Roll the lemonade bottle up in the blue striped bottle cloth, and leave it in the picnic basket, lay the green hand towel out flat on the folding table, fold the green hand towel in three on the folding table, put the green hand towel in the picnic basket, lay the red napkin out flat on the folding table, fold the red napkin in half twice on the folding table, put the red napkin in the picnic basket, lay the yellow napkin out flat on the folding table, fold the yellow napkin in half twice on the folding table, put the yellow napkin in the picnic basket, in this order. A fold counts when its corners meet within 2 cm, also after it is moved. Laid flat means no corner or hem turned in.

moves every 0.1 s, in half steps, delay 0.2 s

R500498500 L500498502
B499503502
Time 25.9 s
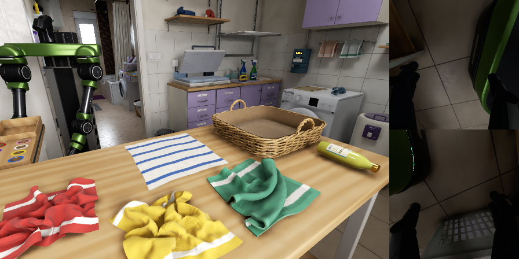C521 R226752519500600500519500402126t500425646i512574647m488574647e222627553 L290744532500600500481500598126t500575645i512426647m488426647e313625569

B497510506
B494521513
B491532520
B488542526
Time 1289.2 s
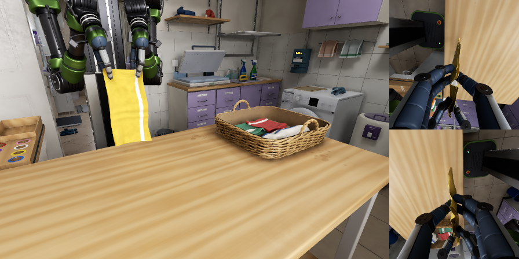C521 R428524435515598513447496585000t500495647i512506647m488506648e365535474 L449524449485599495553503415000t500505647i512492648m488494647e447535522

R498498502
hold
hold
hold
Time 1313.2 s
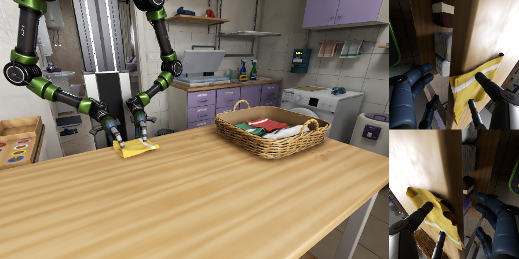C521 R422605451548577458459562566079t500451645i512548647m488548647e314529481 L442605466519577439541438434079t500549645i512452647m488453647e468529572

R499508504488500492500 L498508502487500492500
R497508505488500492500 L498508502487500494500t500495501
R497508505487500492500 L498508502489500494500
R497508505487500492500 L498506502488500492500
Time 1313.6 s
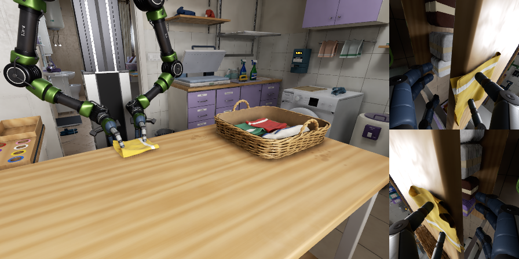C521 R422606451552571453462569562078t500452645i512548647m488548647e316529479 L442606467523572434538431438079t500549645i512452647m488453647e469530569

R497508505487500494500 L499508504488500492500t500495500
R497508505489500494500 L499508504488500492500
Lt500495500
hold
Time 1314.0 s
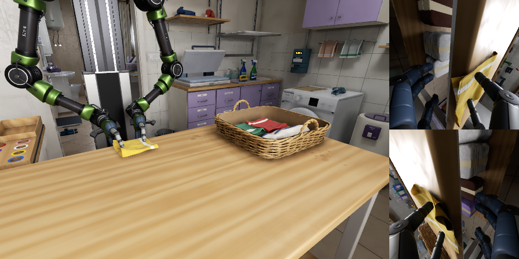C521 R422607452555565448465575557078t500452645i512548647m488548647e319530476 L442607467526566429535425444079t500549646i512452647m488453647e469531566

Rt500504501
L500502500500500500500
R498502500500500500500
hold
Lt500495500
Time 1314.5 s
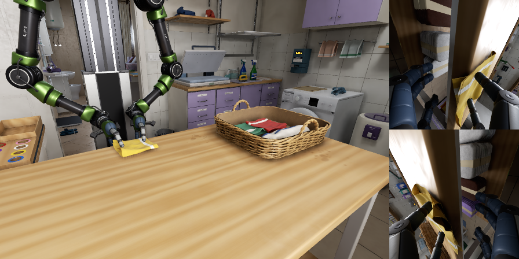C521 R422607452556563446466577555079t500452646i512548647m488548647e320531475 L442607467527563427534423446079t500549646i512452647m488453647e469531564

L500502502
R498504502496500499500 L500504502498500498500
R497506505491500495500t500504500 L499506504493500495500
R495508507489500494500 L497506505491500493500
R493508509489500494500t500505499 L497508507488500492500
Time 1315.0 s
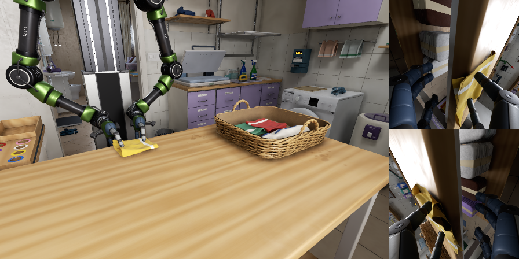C521 R421607452556562445467578554079t500452646i512548647m488548647e320531475 L442607467527562427534422447078t500548646i512452647m488453647e469531564

R494506511489500494500 L495508509488500492500
R492506512489500494500 L495506509489500494500
R492506513491500495500 L495504509493500495500
R492504512493500497500 L495504509495500497500
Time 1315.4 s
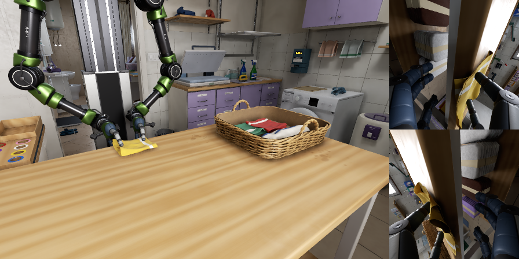C521 R421608453559556441470582549078t500452645i512548647m488548647e323532473 L441608468529556423530418452079t500548646i512452647m488453647e468532560

R492504512496500499500 L495504509497500496500
R490504512 L494502511498500498500
R490502514 L494502511
R492502513500500500500t500504501 L493502509
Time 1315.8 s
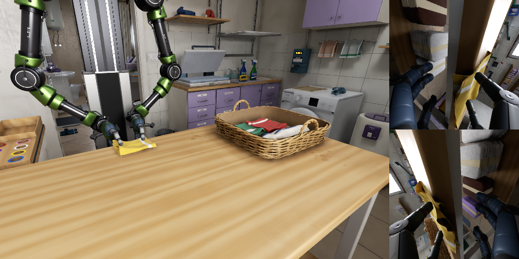C521 R420608455560552439472585545078t500452645i512548647m488548647e326532472 L441608469530553421528415455078t500548646i512452647m488453647e468533558

R492502513 L495502509
R492502512 L495502509
hold
hold
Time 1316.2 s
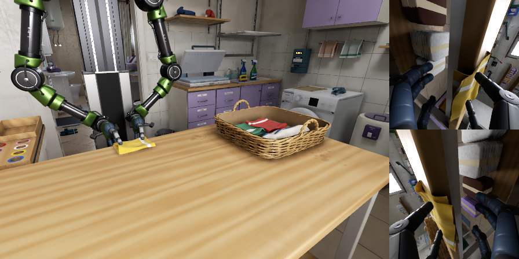C521 R418608457560552439472585545079t500452646i512548647m488548647e327532470 L440608470531552420528415455078t500548646i512452647m488453647e468533556

hold
hold
hold
hold
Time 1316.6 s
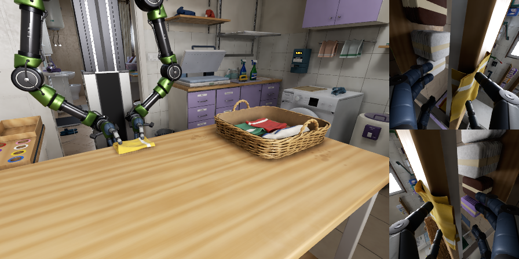C521 R418608458560552439472585545079t500452646i512548647m488548647e328532469 L439608471531552420528415455078t500548646i512452647m488453647e469533556

hold
R498496500 L500496500
R500492498 L502492498t500496500
R501488496t500504500 L503488495
R503488493 L505488493
R504488489 L505490491t500499500
R506490487t500497500 L506492487t500503500
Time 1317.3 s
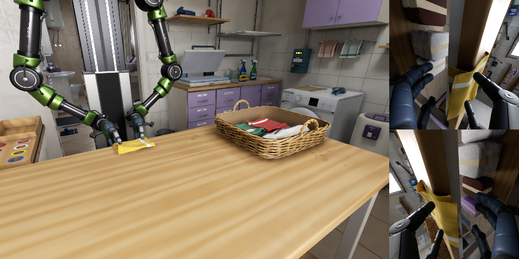C521 R418607457560552439472585545075t500455646i512548647m488548647e327532469 L440607471531552421528415455075t500545646i512452647m488453647e469533557

R507492481 L507494483
R506494477 L508494476t500503500
R506494477t500498500 L508494476t500502500
R507496479 L509494478
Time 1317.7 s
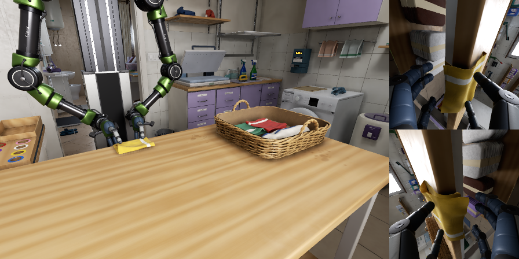C521 R419606455560552439472585545077t500453646i512548647m488548647e325532470 L441606468531553421528415455077t500547646i512452647m488453647e469533558

R509494480 L509494480
R509494482 L510494484
L506496489
hold
